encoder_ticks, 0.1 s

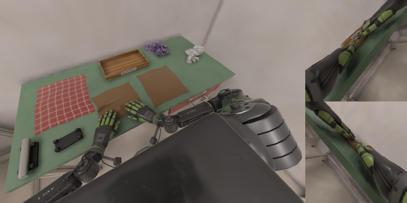R joints 26 53 -86 130 -37 -51 82, 335 -73 818, 41 24 -88, 76 44 48, 28, tips 55 104 74, 28 140 101, 4 154 101, -18 145 97, -40 123 85. L joints 18 54 -77 131 -35 -48 77, 332 80 818, 41 -23 -88, -76 44 -47, 30, tips 55 -104 75, 26 -142 99, 4 -155 101, -17 -146 97, -40 -123 85. Torso joints 434. Base. Head -28 58. Camera 80 -32 1389, 47 -25 -85, -47 -88 0
2340,2649,1073,3532,1631,1466,2983,28,55,104,74,28,140,101,4,154,101,-18,145,97,-40,123,85,2256,2657,1166,3540,1651,1498,2930,30,55,-104,75,26,-142,99,4,-155,101,-17,-146,97,-40,-123,85,434,0,0,2048,1729,2708

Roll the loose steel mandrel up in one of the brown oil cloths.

2362,2645,1072,3524,1662,1469,2977,27,55,104,75,27,141,99,4,153,103,-18,145,97,-40,123,85,2271,2653,1170,3530,1676,1503,2922,27,55,-104,75,25,-141,99,4,-152,103,-17,-145,98,-40,-122,86,434,0,0,2048,1729,2708
